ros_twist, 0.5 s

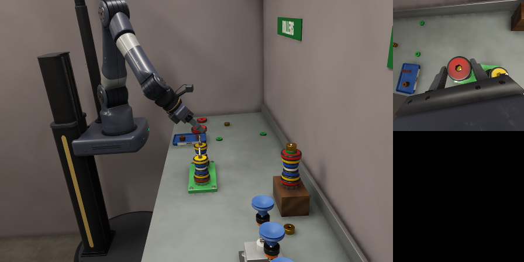R 437 -257 183, 60 22 -77, 35 -93 0, 57. Base. Camera 487 -1329 580, -5 93 -36, 100 2 -9

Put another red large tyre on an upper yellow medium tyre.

twist: {linear: {x: 0.000, y: -0.002, z: -0.034}, angular: {x: 0.00, y: -0.01, z: 0.06}}
gripper: {position: 0.050}
cmd_vel: {linear: {x: 0.000, y: 0.000}, angular: {z: 0.000}}
